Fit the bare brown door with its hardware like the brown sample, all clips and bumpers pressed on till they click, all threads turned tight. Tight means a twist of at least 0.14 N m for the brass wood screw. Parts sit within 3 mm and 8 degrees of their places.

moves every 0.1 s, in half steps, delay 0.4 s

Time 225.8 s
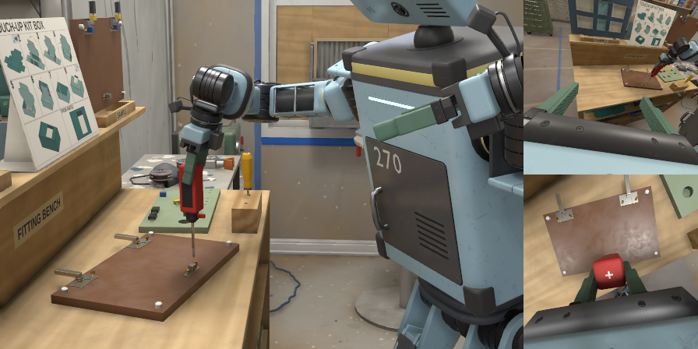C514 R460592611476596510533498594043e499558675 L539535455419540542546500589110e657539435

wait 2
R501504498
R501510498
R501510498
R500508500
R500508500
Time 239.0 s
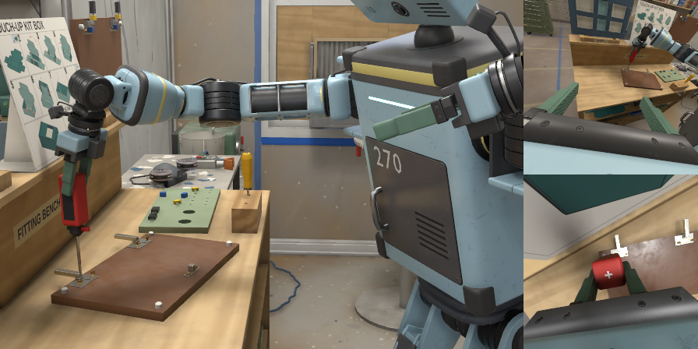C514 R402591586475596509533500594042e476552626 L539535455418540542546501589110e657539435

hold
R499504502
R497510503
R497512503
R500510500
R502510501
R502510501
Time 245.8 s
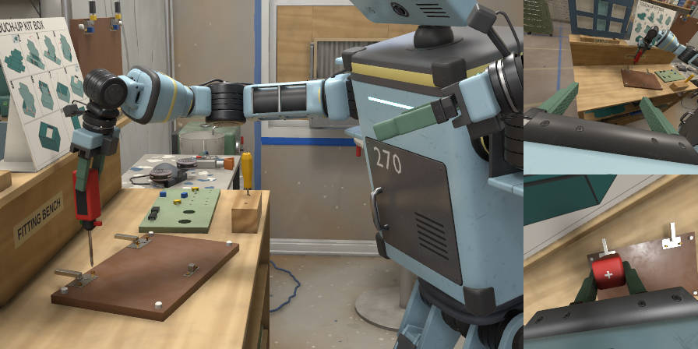C514 R405592598475596509533500594042e479554640 L539535455418540542546500589110e657539435

R500510500
R500510500
R500510500
R500514500
R500514500
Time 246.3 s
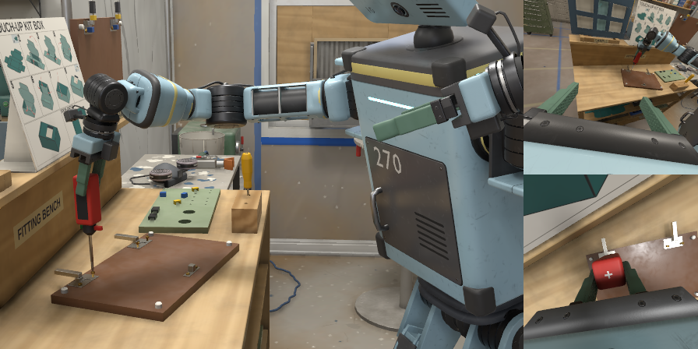C514 R405595598475596509533500594042e479555640 L539535455418540542546500589110e657539435

hold
hold
hold
hold
R500518500
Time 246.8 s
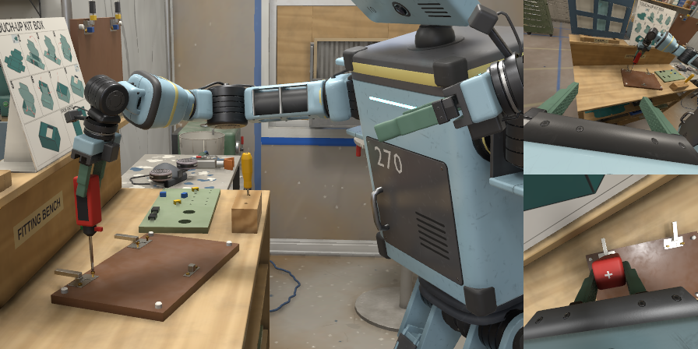C514 R406595598474596509533500594042e479556640 L540535455418540542546500589110e657539435

R500524500
hold
R497526501
R497526501
R497528501
hold
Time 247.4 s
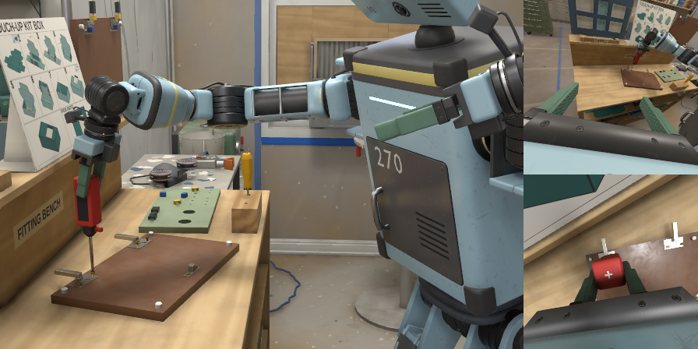C514 R406595598474596509532500595042e479556640 L540535455418540542546500589110e657539435

R497528501
R497528501
hold
R497528501
R497528501
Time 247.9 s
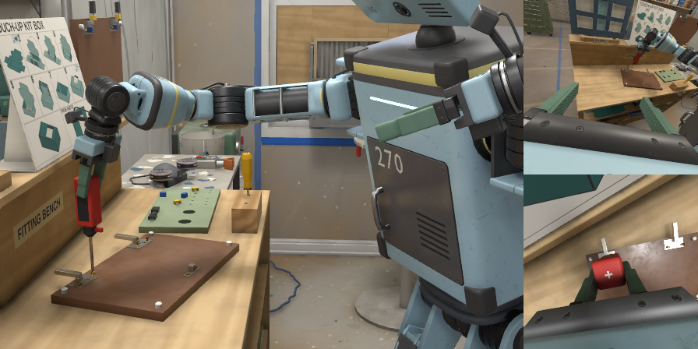C514 R406595598474596509532500595042e479556640 L540535455418540542546500589110e656539435

R497528501
R497528501
R497528501
R497528501
R497528501
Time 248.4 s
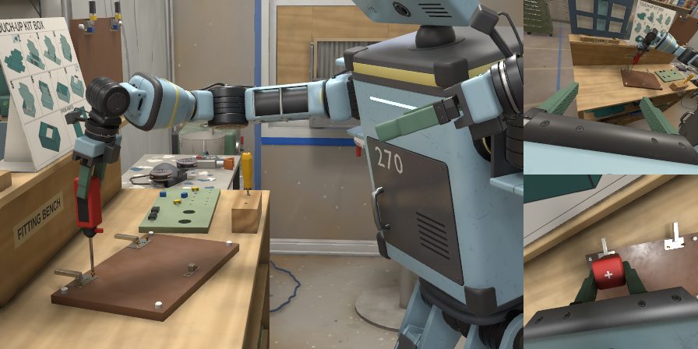C514 R406596598473596509532500595042e479556641 L540535455418540542546500589110e656539435

R497528501
R497528501
R497528501
R497528501
R497528501
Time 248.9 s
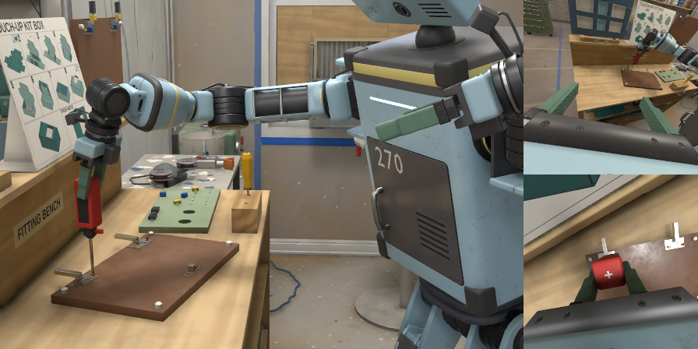C514 R406596598473596509532500595042e479557641 L540535455418540542546500589110e656539435

R497528501
hold
hold
hold
hold
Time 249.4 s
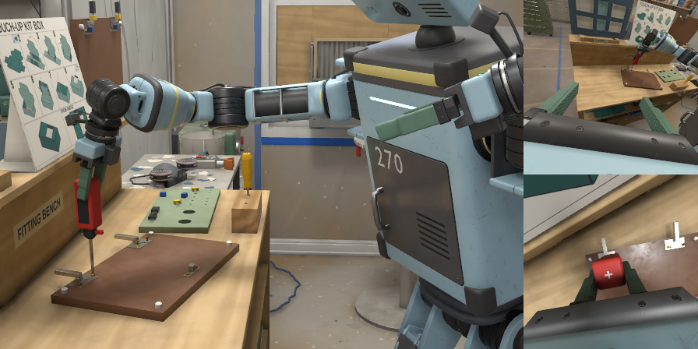C514 R406597598473596509532500595042e479557641 L540535455418540542546500589110e657539435

hold
hold
hold
hold
hold
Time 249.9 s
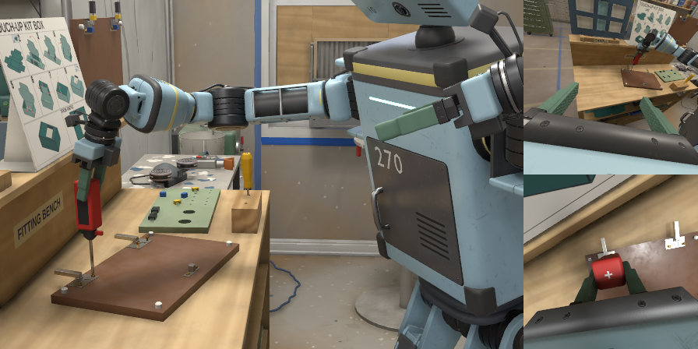C514 R406597598474596509532500595042e479557641 L540535455418540542546500589110e656539435

R497522501498498499500
R497518501498494499500
R497510501
R498500499
R500490500
R501480503500500500500
R504464512
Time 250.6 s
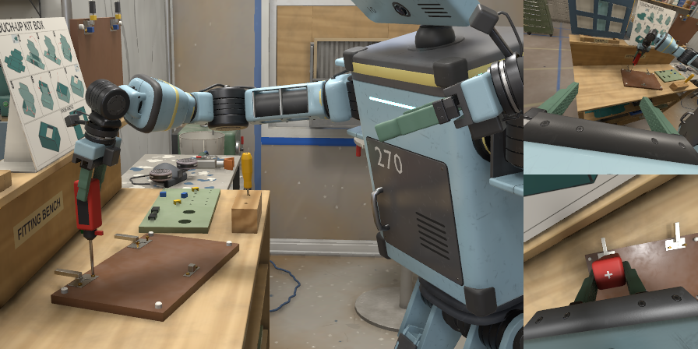C514 R406597598474596508530500595042e479557641 L540535455418540542546500589110e657539435

R510464527
R519476555
R529492584500502500500e531494578
R535500598
R536502599500502500500
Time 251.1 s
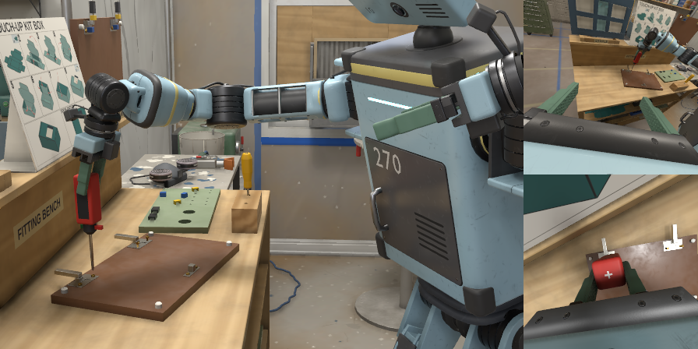C514 R406593599474596508530500595042e479555642 L539535455418540542546501589110e657539435

R535502596501502498500
R534500594501504498500
R530500588
R526502578
R521504558
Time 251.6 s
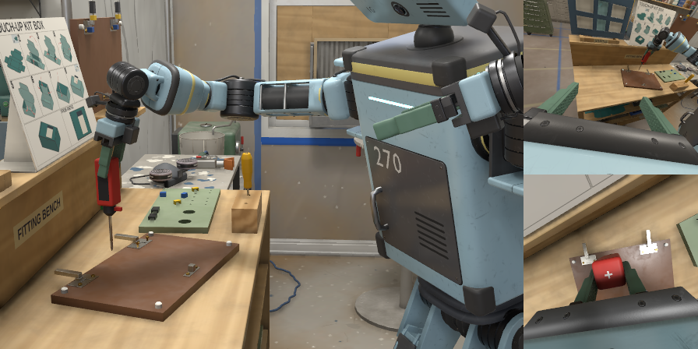C514 R414590621473596508531501595042e488554661 L539535456418540542546501589110e657539435

R513504536500502500500
R507508517
R503508505
R500506500
hold
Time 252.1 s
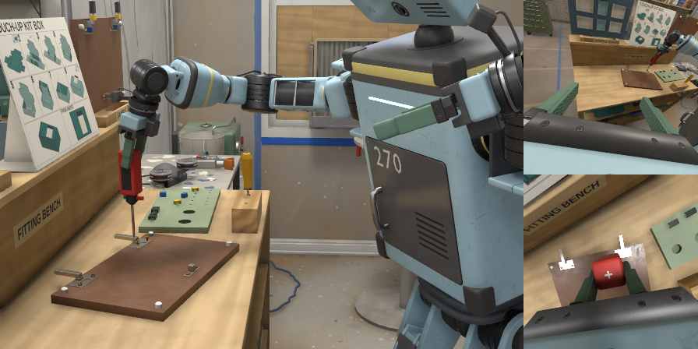C514 R421590643474596508533501595042e500552677 L539535456418540542546501589110e657539435

hold
hold
hold
R501504503
R501510503
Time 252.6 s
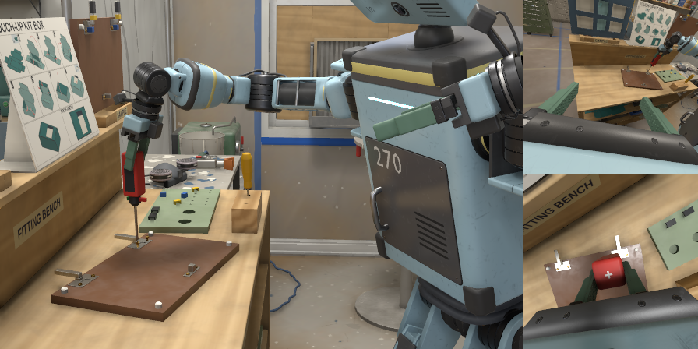C514 R422592645474596509533501594042e502552678 L539535455418540542546501589110e657539435

R501512503
R500510500
R500510500
R500510500
R500510500
R500516500
hold
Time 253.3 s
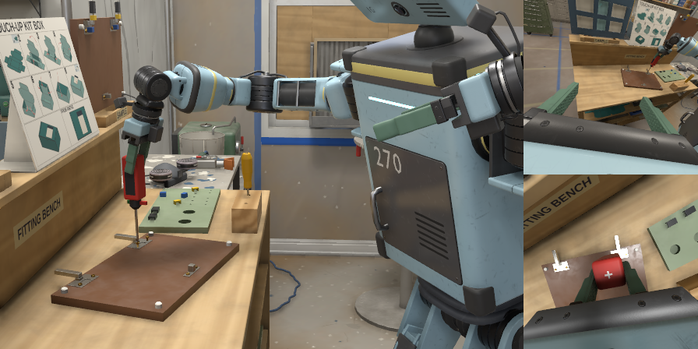C514 R422595645474596509533500594042e502553679 L539535455418540542546500589110e657539435

hold
hold
R499520502
R499524502
R499526502
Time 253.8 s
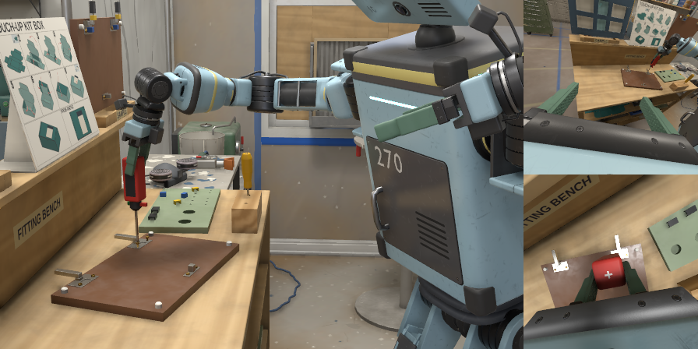C514 R422595645474596509533500594042e502553679 L540535455418540542546500589110e657539435

hold
R497528501
hold
R497528501
R497528501
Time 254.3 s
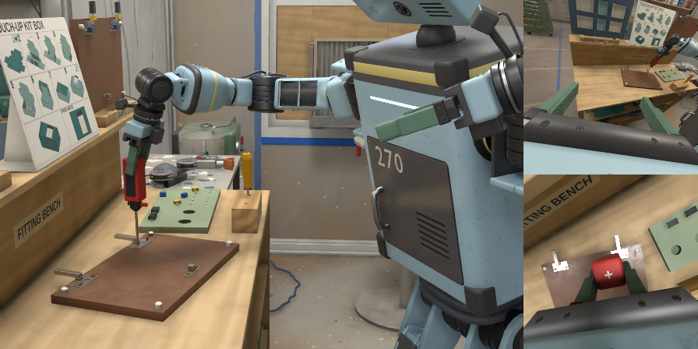C514 R423595645473596508532501595042e503553679 L540535455418540542546500589110e657539435

R497528501
hold
R497528501
R497528501
R497528501
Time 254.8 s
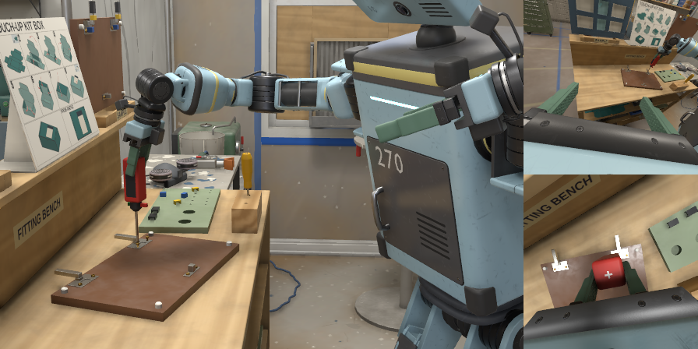C514 R423596645473596509532500595042e503553679 L540535455418540542546500589110e657539435

R497528501
R497528503
R497528503
R497528501
R497528501
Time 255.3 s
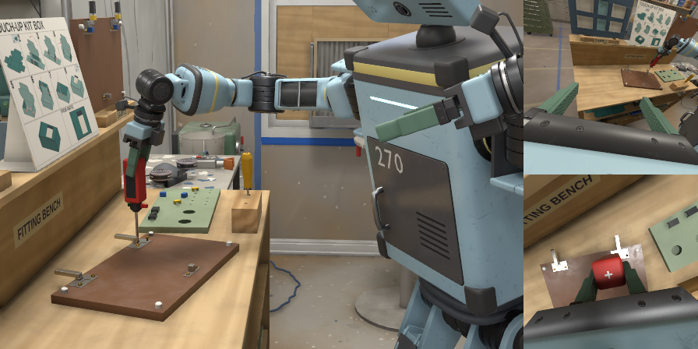C514 R423596645473596509532500595042e503553679 L540535455418540542546500589110e657539435

R497528501
R497528501
R497528501
R497528501
R497528501
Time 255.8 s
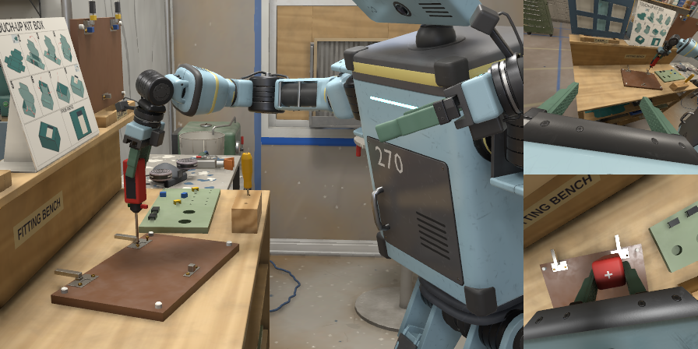C514 R423596645473596509532500595042e503553679 L540535455418540542546500589110e657539435

hold
hold
hold
hold
hold
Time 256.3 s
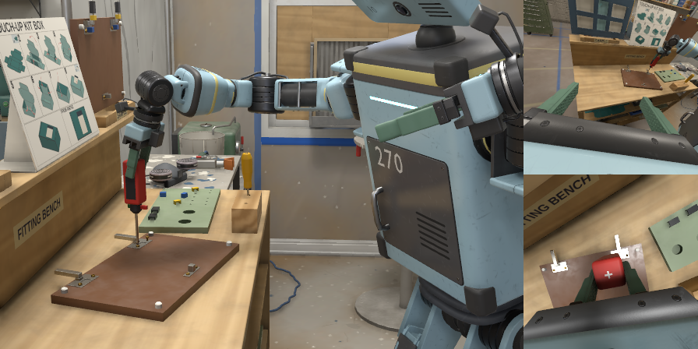C514 R423597645474596509533500594042e503554679 L540535455418540542546500589110e657539435

hold
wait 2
R497522501501498498500
R497520501501494498500
R499512502
R499502502
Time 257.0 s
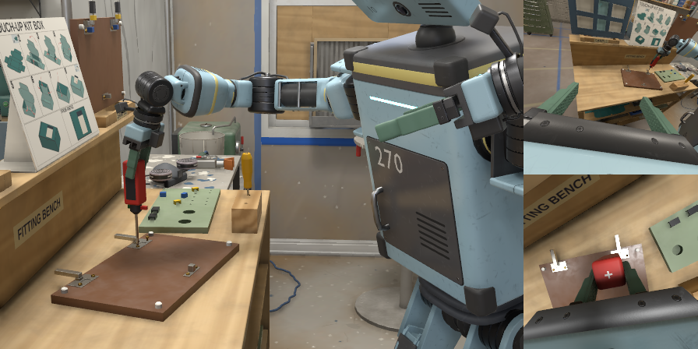C514 R423597645473596509532500595042e503554679 L540535455418540542546500589110e657539435

R499492502
R501480503
R503466509
R507462517
R513474536500504500500
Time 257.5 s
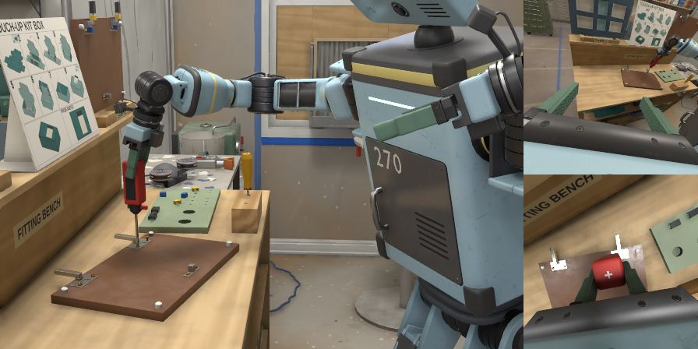C514 R422597645474596508530500595042e503554679 L539535455418540542546500589110e657539435

R519490551500506500500
R516502546500504500500
R511506529500502500500
R506508513
R503508505
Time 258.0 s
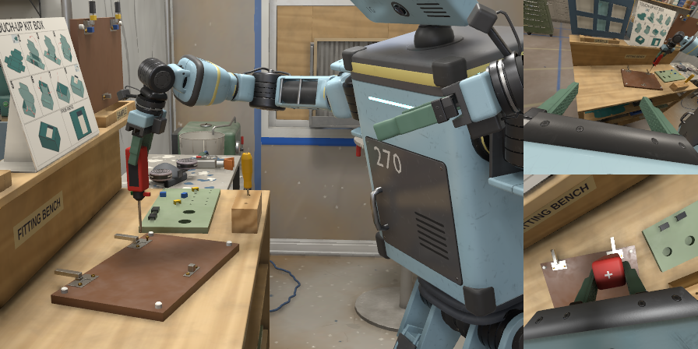C514 R424590651474596509532500595042e505551681 L539535455418540542546501589110e657539435

R500506500
hold
R500500500
hold
hold
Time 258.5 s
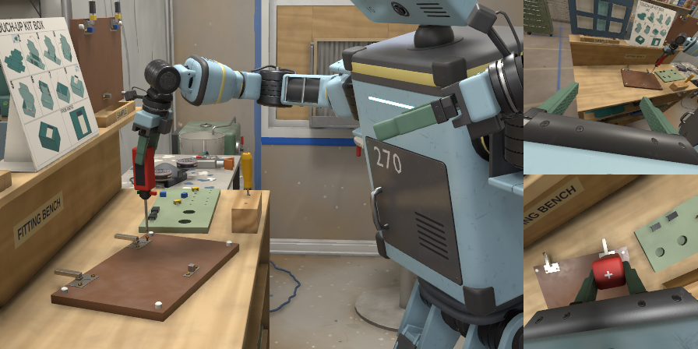C514 R426592657474596509533500594042e509550685 L539535455418540542546501589110e657539435

R500506500
R501512498
R500512500
R500510500
R500510500
R501510498
R500512500
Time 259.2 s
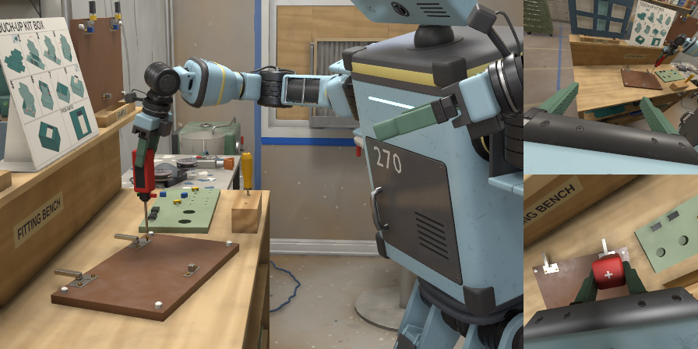C514 R426593657474596509533500594042e509550685 L539535455418540542546500589110e657539435

R500516500
hold
hold
hold
hold
